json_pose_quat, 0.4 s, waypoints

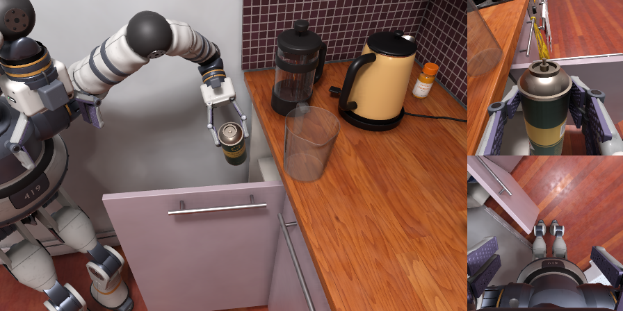R 279 34 1106, 0 0 -100, 0 -100 0, 120. L 381 394 907, 66 -49 -57, -69 -70 -20, 64. Camera 779 -182 1537, -40 58 -71, 83 56 0
{"right": {"position": [0.279, 0.034, 1.106], "rotation": [0.001, -1.000, 0.000, 0.000], "gripper": 0.120}, "left": {"position": [0.381, 0.394, 0.907], "rotation": [0.089, 0.802, -0.378, 0.454], "gripper": 0.064}}

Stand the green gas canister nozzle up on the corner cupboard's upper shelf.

{"right": {"position": [0.279, 0.033, 1.106]}, "left": {"position": [0.367, 0.481, 0.789], "rotation": [0.026, 0.838, -0.165, 0.520], "gripper": 0.054}}
